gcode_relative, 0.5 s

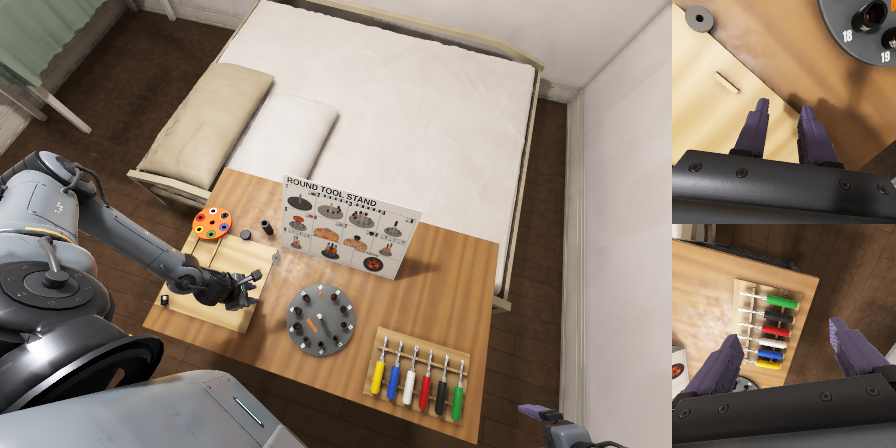R 300 -400 318, 0 0 -100, -71 -71 0, 94. L 140 318 87, 17 -13 -98, -59 -81 0, 33. Base. Camera 204 34 1013, 29 22 -93, 61 -79 0

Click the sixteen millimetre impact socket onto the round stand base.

T2 G91 G1 X-66.9 Y83.9 Z-0.5 A9.2 B13.0 C30.3 S33.3
